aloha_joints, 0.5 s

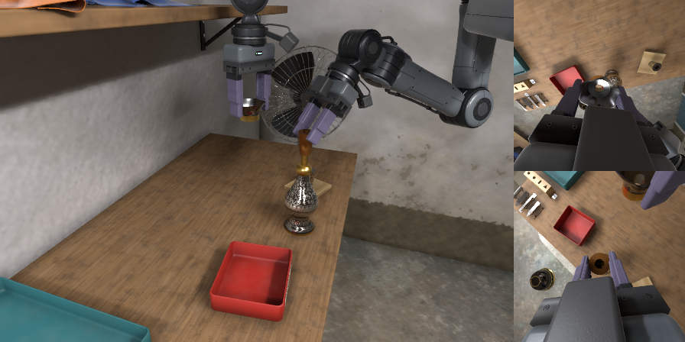R joints -11 -3 -33 127 -8 -84 -7, 378 40 241, 43 42 -80, 70 -71 0, 35. L joints 104 14 -113 91 -70 14 134, 498 58 295, 0 0 -100, -54 -84 0, 63. Torso joints 613. Base. Camera 334 710 488, 20 -87 -45, -97 -23 1
[1.822, 0.247, -1.978, 1.595, -1.221, 0.238, 2.335, 0.67, -0.186, -0.052, -0.570, 2.211, -0.136, -1.458, -0.127, 0.38, 0.613, 0.000, 0.000, 0.000]

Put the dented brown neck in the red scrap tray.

[1.823, 0.248, -1.978, 1.596, -1.221, 0.238, 2.335, 0.57, 0.040, 0.023, -0.796, 2.162, -0.100, -1.534, 0.171, 0.00, 0.613, 0.000, 0.000, 0.000]
